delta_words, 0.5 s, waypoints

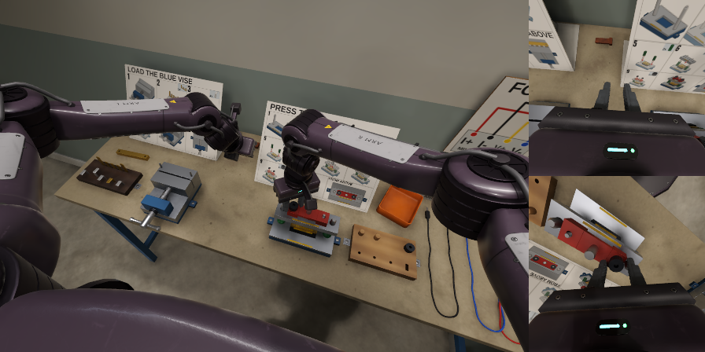R 84 620 365, 1 100 0, -94 1 -33, 37. L -66 575 537, 17 84 52, 95 0 -32, 23. Base. Camera 1617, 0 80 60, 100 0 0

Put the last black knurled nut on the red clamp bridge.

R right 22 up 40 near 6 ccw 10 L right 0 B500500500
